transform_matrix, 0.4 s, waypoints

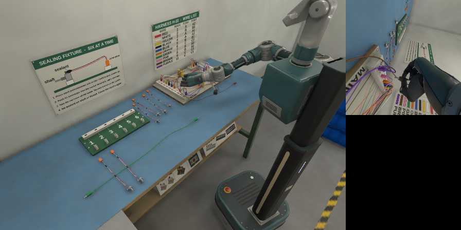R 558 246 910, 85 28 -44, -26 96 11, 0, tips 14 36 106, 19 55 108, 7 45 63, -10 43 56, -22 42 50. Base. Camera -416 794 1608, 68 -34 -65, -45 -89 -1
matrix: -0.454 -0.261 0.852 0.558 -0.025 0.959 0.281 0.246 -0.891 0.107 -0.442 0.910; gripper: 0.000; thumb: 0.014 0.036 0.106; index: 0.019 0.055 0.108; middle: 0.007 0.045 0.063; ring: -0.010 0.043 0.056; little: -0.022 0.042 0.050
base: 0.000 0.000 0.000

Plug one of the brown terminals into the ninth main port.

matrix: -0.455 -0.261 0.852 0.559 -0.024 0.959 0.281 0.246 -0.890 0.108 -0.442 0.910; thumb: 0.016 0.046 0.101; index: 0.021 0.044 0.100; ring: -0.010 0.043 0.055
base: 0.000 0.001 0.000
